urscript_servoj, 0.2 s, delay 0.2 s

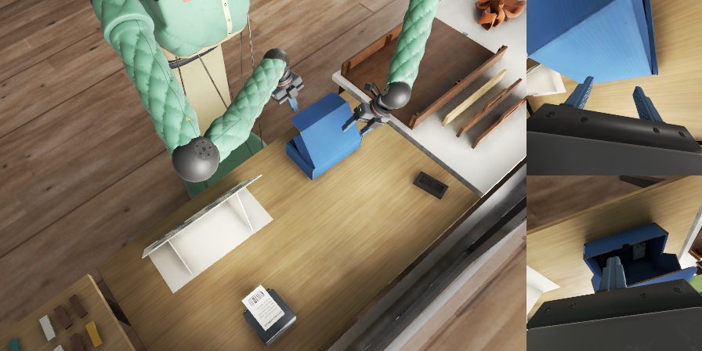R joints 74 11 -115 128 38 -83 126, 418 148 171, 33 15 -93, -4 99 14, 0. L joints 83 57 -115 108 108 -57 12, 618 258 169, -29 -38 -88, 39 79 -47, 71. Torso joints 901. Base. Camera 1163 -440 1333, -43 25 -87, 57 82 -5
servoj([1.2879, 0.1853, -2.0155, 2.2259, 0.6645, -1.4460, 2.2003]) # right
rq_move(255) # right
servoj([1.4528, 0.9877, -2.0037, 1.8865, 1.8819, -0.9980, 0.2022]) # left
rq_move(90) # left
set_torso([0.901])
set_base([0.000, 0.000, 0.0000])

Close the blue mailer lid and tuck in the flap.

servoj([1.2983, 0.0651, -2.0103, 2.1683, 0.6880, -1.5625, 2.2256]) # right
servoj([1.4576, 0.8385, -1.9872, 1.8860, 1.9123, -1.0838, 0.1059]) # left
rq_move(27) # left
set_base([0.000, 0.000, -0.0001])
